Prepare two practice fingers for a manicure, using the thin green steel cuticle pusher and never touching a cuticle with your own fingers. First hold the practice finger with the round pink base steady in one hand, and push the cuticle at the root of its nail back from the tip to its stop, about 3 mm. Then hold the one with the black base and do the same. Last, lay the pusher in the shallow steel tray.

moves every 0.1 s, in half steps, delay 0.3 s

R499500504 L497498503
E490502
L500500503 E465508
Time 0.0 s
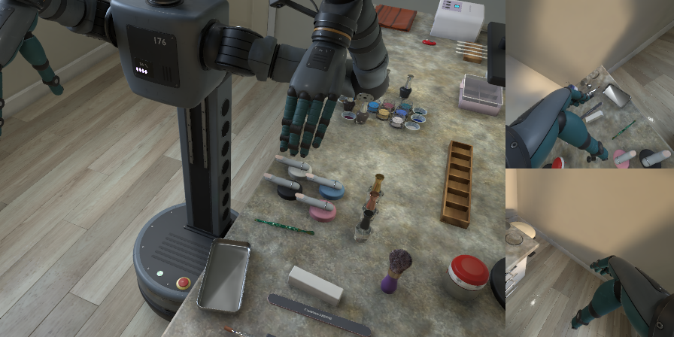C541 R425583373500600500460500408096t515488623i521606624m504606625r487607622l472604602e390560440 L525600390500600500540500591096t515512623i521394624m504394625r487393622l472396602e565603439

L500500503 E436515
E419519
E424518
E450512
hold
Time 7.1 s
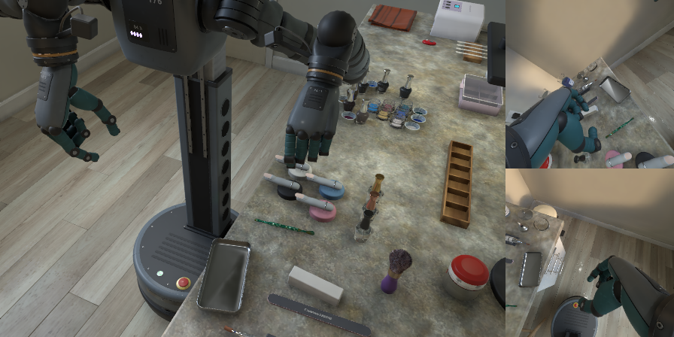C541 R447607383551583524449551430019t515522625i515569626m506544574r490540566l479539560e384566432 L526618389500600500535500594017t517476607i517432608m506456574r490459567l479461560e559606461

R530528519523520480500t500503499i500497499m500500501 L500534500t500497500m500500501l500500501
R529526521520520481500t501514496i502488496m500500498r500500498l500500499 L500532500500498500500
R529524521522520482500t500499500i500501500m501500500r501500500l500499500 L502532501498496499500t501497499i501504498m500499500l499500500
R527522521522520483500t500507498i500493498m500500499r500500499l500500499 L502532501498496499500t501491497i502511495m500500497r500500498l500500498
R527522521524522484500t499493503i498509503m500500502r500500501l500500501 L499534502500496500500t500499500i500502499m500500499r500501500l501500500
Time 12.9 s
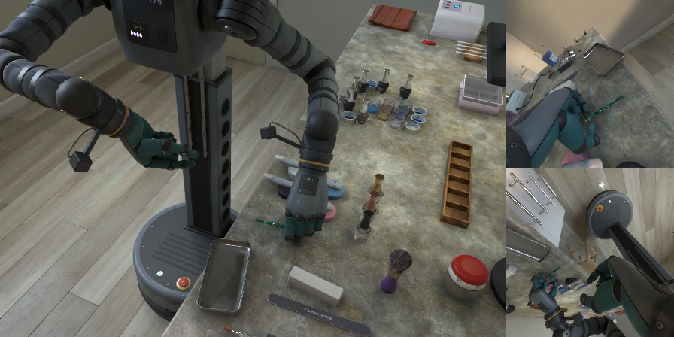C541 R477626399597524505476590537012t515528625i515565626m506544575r490540566l478539560e387596433 L529663388500600499526501596007t517469606i518437608m506457574r490460566l479461559e547619477

L499500502t500499500i500505500
Lt500498500i500505500
Lt500497500
Lt500497500i500505500
Lt500497500i500505500
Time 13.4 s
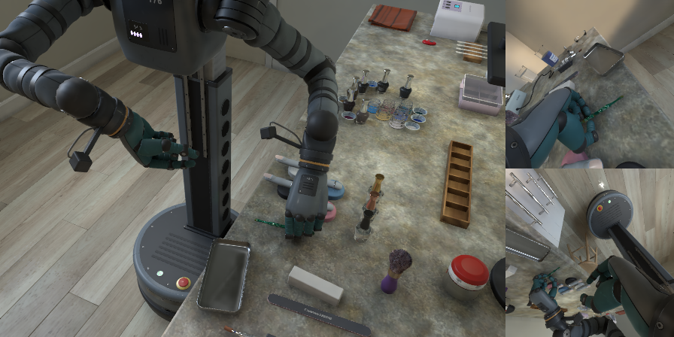C541 R477626399597524505476590537012t515528625i515565626m506544575r490540566l478539560e387596433 L529663388500600499526501596001t517466606i519444608m506457574r490460566l479461559e547619477

Lt500497500i500502500
L499502504t500499499i500501499r500500499
Lt501497498i501502498m500500498r500500497l500500498
Lt501498498m500500497
L499500502t501496498i501504498r500500497l500500497
Li500505498m500500497r500500497
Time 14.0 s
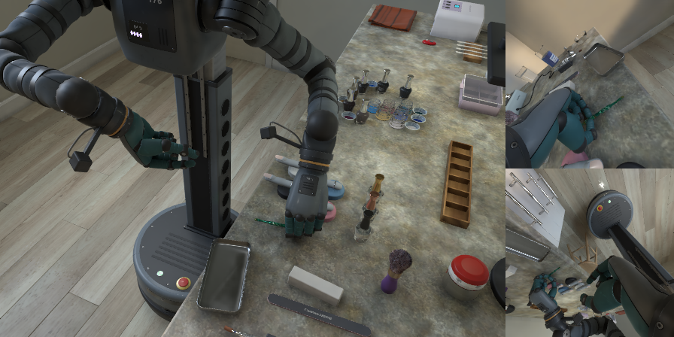C541 R477626399597524505476590537012t515528625i515565626m506544575r490540566l478539560e387596433 L529663388500600499526501596000t517464606i519446607m506457574r490460565l479461559e546619477

Lt500495498m500500497l501500498
Li501506498m500500497r500500497l501499498
Lt500494497i501506497m500500497r500500497l501499498
R501502504504504499500 L499496502t501493497i502507496m500500497r499499498l500499498
R506508508515510500500 L499488504t501492497i501508496m500499499
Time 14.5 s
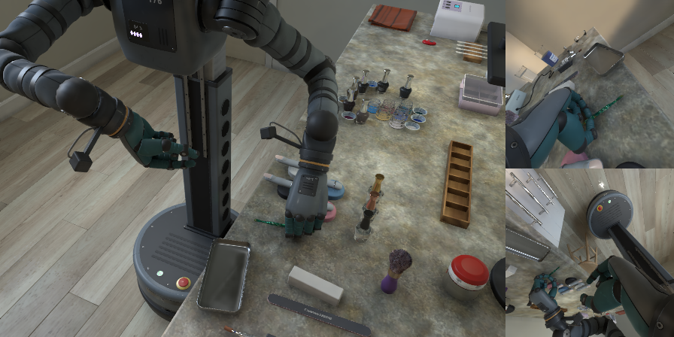C541 R477626399597524505476590537012t515528625i515565626m506544575r490540566l478539560e387596433 L529663388500600499526501596000t518464606i519446608m506457569r490460561l479461556e547619477

R510512509521514498500 L499480502t501492496i501508495r500499500l499500500
R512514510526518497500 L499476502t501491496i501509495m500500501l500500501
R511516512530520498500 L497478503t501490495i502510494r500500501
R511516512529520500500 L494484505501502502500
R511514512528520498500 L494484507501504502500t501489494i502511492
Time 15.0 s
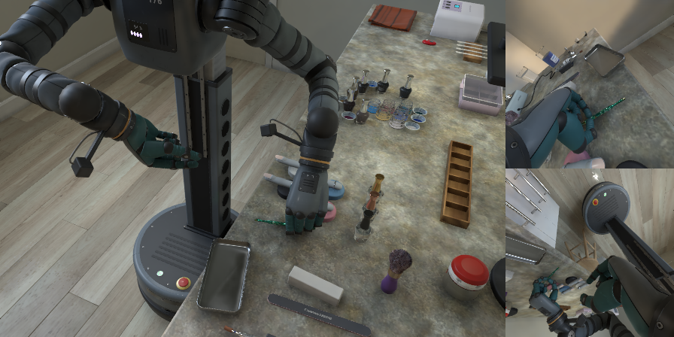C541 R479629400598522498482583552012t515528625i515565626m506544575r490540566l478539560e388599433 L529660388500600499526501596000t517463606i519447608m506456567r490459559l478460554e547618476

R513516512528520498500 L491482508501506502500
R511516512530520498500 L491482508503506505500t502488493i502512491r500499499
R511516512530520498500 L491482508503506505500
R513516512528518498500 L491484508501506504500
R513514512528518498500 L489484507501506504500t502486492i503513490m500500499l500500499
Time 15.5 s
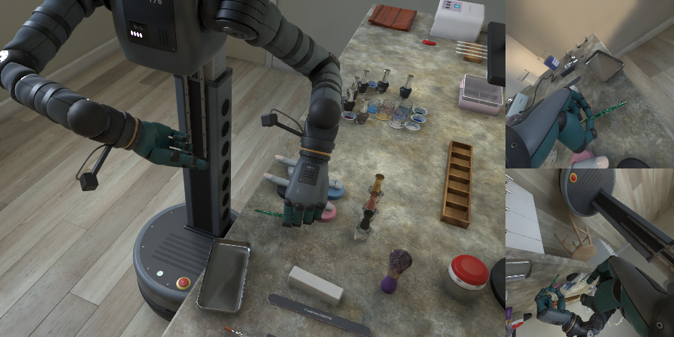C541 R483633402596523487494567574012t515528625i515565626m506544575r490540566l478539560e390604435 L527656389497600501530500596000t517463606i520447608m506456567r490459560l478460555e549616476

R513514512530520498500 L489488509501506504500
R513514512530520498500 L489492509501506504500i503515489r500500499
R513516512528520498500 L489494509503504505500t502485491m500499499
R512516510527520500500 L489494509503504505500
R512514510530520498500 L489494509501506502500t502484490i503516488m500499499r500500499l500499499
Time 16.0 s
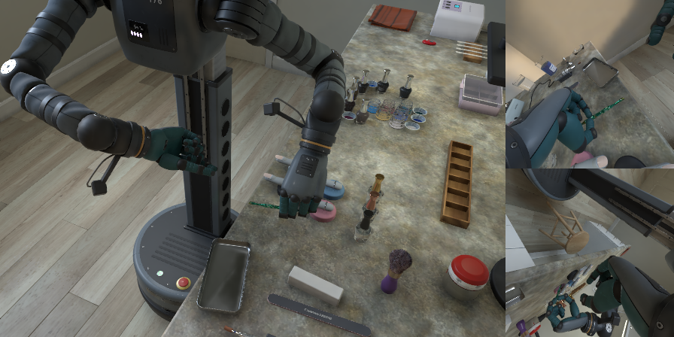C541 R486638404593527476511543589012t515528625i515565626m506544575r490540566l478539560e391609437 L525652391493600502535500594000t517463606i519447608m506456567r490458559l478460554e550614476

R513514512530520498500 L488494511501506504500e494508498
R513516512528520498500 L488494511501506504500t502483489i503517487m500500499r500499499e490514499
R514514510528520498500 L488494511501506504500e488514497
R510512509523516499500 L489494507501506502500t503481488i504518486m500500499l501500499e493510496
R508508509519512499500 L492496506501504502500
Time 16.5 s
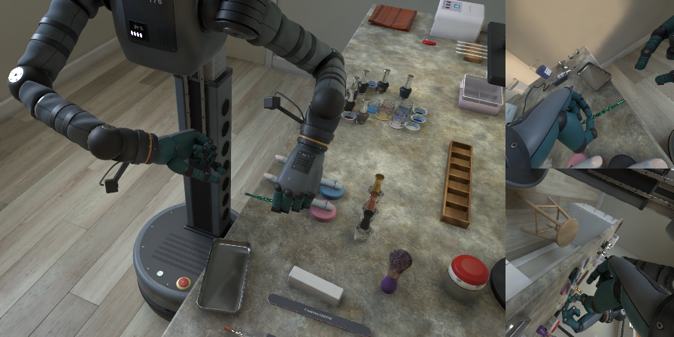C541 R490642406588534467529517594012t515528625i515565626m506544575r490540566l478539560e392614440 L522651393489599505540500592000t518463606i519447608m506455566r490458558l478459553e549616476

R505506506511508499500 L494498505501502502500i504519485m500500499r500500499
Lt503480487i505519484m500500499
R499500502500500500500
Lt503479486i505520483m500500499
hold
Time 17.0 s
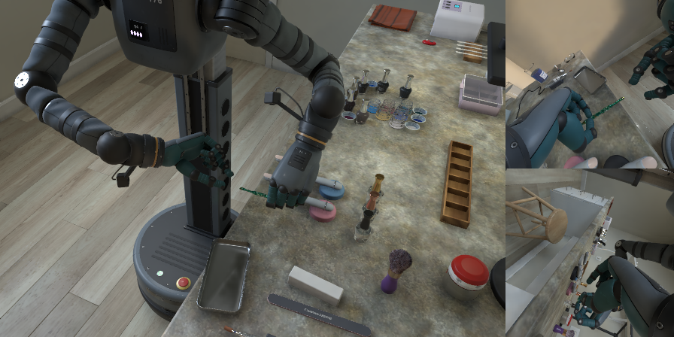C541 R493645408584539462541500591012t515528625i515565626m506544575r490540566l478539560e392616442 L520650395487599506543500590000t518463606i519447608m506455564r490457557l479459552e548617476

R506498500 L497498503499502502500
R521500494 L494498507501504504500
R533500489 L492498506502504507500
R539502487 L490498505504506507500
R542502483 L492498506503504505500
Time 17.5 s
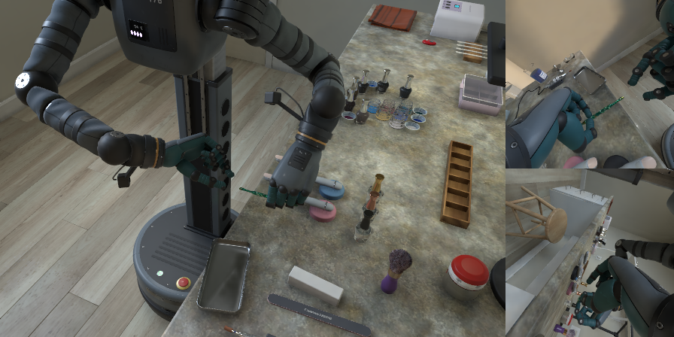C541 R495645407584539463540500591012t515528625i515565626m506544575r490540566l478539560e395616441 L519650395485599507545500590000t518462606i519447608m507455563r490458557l479459552e548617476

R542500483
R537500486500500500500
R528500491
R516500496
hold
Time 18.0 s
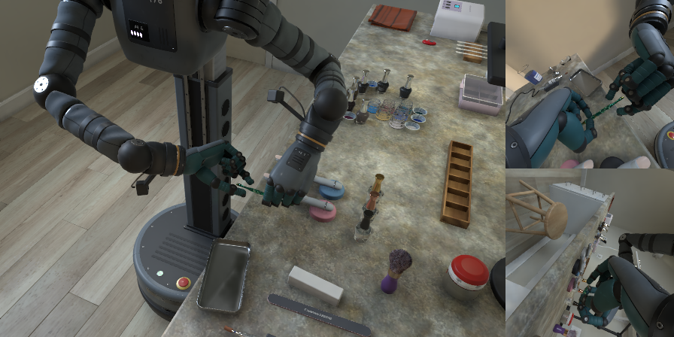C541 R506646402584539463540500592012t515528625i515565626m506544575r490540566l478539560e407615437 L518649396482598509547500588000t518462606i519447608m507455563r490458557l479459552e549617475

hold
Rt500502500i500499500
Rt500506500i500494500
R499498502t500506500
Rt500506500i501494500
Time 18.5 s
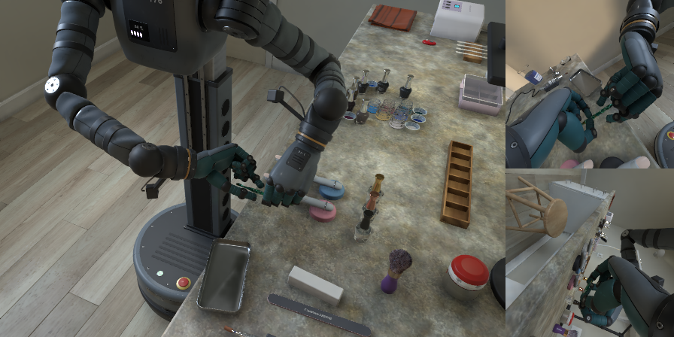C541 R508646401584539463540500592011t515528625i515565626m506544575r490540566l478539560e410615436 L518649396482598509547500588000t518462606i519447608m507455563r490458557l479459552e549617475

Rt500506500i501494500
Rt500505500i501494500
Rt500506500i501494500
Rt500502499i500495499
Rt501509497i501492497m500500499r500500499l501500499 Lt503480487r499499499l500499499
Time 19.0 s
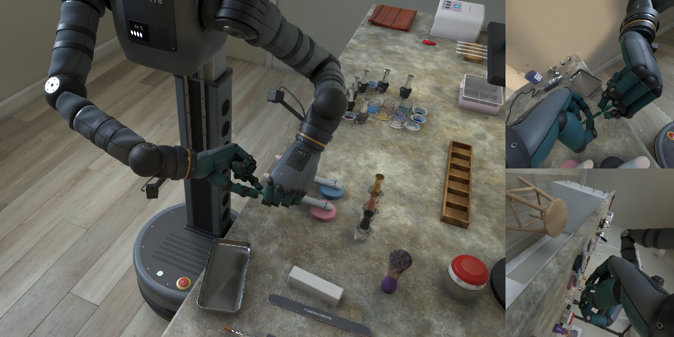C541 R508646401584539463540500592000t515536625i516556626m506544575r490540566l478539560e410615436 L518649396482598509547500588000t518463606i519447608m507455563r490458557l479459552e549617475

Rt501516494i502486494m500500497r500500497l501500497
Rt502521492i503482492
Rm500500497r500500497
Rm500500497r500500497l501500498
Rm500500497l501501498
